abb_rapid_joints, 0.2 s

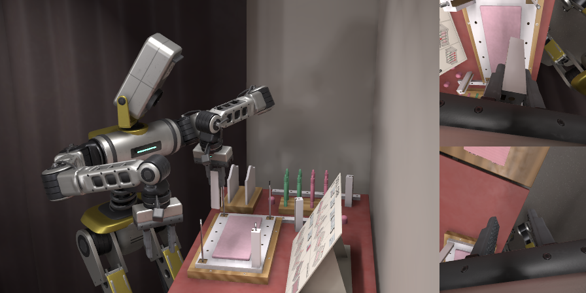R joints 102 37 -87 65 -86 104 -132, 550 -269 275, 0 0 -100, -34 -94 0, 46. L joints 118 27 -96 109 119 -100 14, 342 98 285, -9 19 -98, -92 -40 0, 26. Torso joints 367. Base. Camera 1569 -951 951, -71 62 -32, 66 75 -3
T_ROB_R: MoveAbsJ [102.1,36.9,-86.6,64.5,-85.8,103.6,-131.8], vmax, fine, tool0;
T_ROB_R: g_MoveTo 45.7;
T_ROB_L: MoveAbsJ [118.2,26.8,-96.5,108.8,119.0,-100.1,14.1], vmax, fine, tool0;
T_ROB_L: g_MoveTo 25.6;
Set_torso [367.1];
Set_base [0.0,0.0,0.0];

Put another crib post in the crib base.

T_ROB_R: MoveAbsJ [102.0,36.9,-86.6,64.5,-85.8,103.5,-131.8], vmax, fine, tool0;
T_ROB_L: MoveAbsJ [118.2,16.6,-96.9,100.2,122.0,-99.1,23.7], vmax, fine, tool0;
T_ROB_L: g_MoveTo 15.5;
